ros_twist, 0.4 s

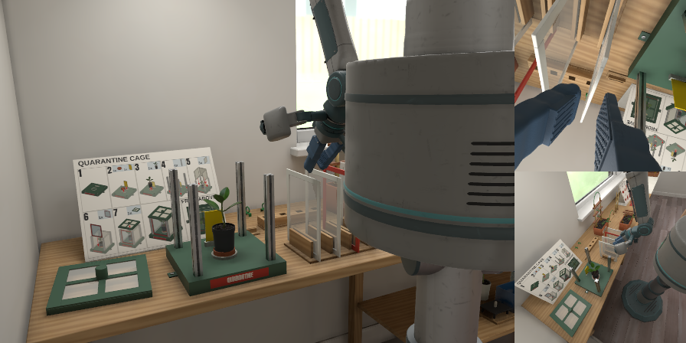R 409 185 262, 57 27 -78, -43 90 0, 20. Base. Camera -646 294 477, 98 3 -21, 2 -100 -3

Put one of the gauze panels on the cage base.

twist: {linear: {x: 0.065, y: 0.026, z: -0.098}, angular: {x: 0.00, y: 0.00, z: 0.00}}
gripper: {position: 0.020}
cmd_vel: {linear: {x: 0.000, y: 0.000}, angular: {z: 0.000}}
